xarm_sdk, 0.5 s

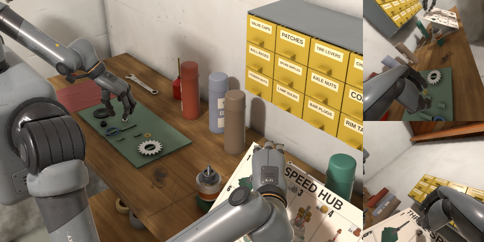R 472 -358 1131, 62 55 -56, 40 39 83, 12, tips 17 32 124, 25 61 124, 6 61 124, -14 61 121. L 424 214 1015, 2 -1 -100, -61 79 -2, 27, tips 17 -25 124, 25 -68 125, 6 -69 124, -13 -40 67. Base. Camera -139 -918 1780, 48 68 -54, 80 -60 -5
right.set_servo_cartesian([472.0, -358.5, 1131.2, 123.9, 1.1, 132.6])
right.set_gripper_position(111)
right.move_thumb(16.7, 32.3, 123.6)
right.move_index(24.8, 61.2, 124.5)
right.move_middle(5.6, 61.4, 124.3)
right.move_ring(-13.9, 61.4, 121.3)
left.set_servo_cartesian([424.1, 214.4, 1014.5, -178.8, 0.4, -142.6])
left.set_gripper_position(235)
left.move_thumb(16.9, -25.3, 123.8)
left.move_index(25.4, -68.2, 124.7)
left.move_middle(5.6, -68.5, 124.5)
left.move_ring(-13.1, -40.1, 66.9)
base.move(0.0, 0.0, 0.0)

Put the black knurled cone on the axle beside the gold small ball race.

right.set_servo_cartesian([472.3, -358.7, 1130.9, 124.0, 1.1, 132.6])
right.move_thumb(17.1, 31.9, 123.3)
right.move_index(24.7, 61.4, 124.5)
right.move_middle(5.6, 60.7, 124.6)
right.move_ring(-13.9, 61.3, 121.3)
left.set_servo_cartesian([416.9, 319.2, 987.8, -179.4, 0.6, -144.6])
left.set_gripper_position(233)
left.move_thumb(16.8, -25.3, 123.9)
left.move_index(25.5, -68.1, 124.8)
left.move_middle(5.6, -68.3, 123.7)
left.move_ring(-13.1, -40.0, 67.3)
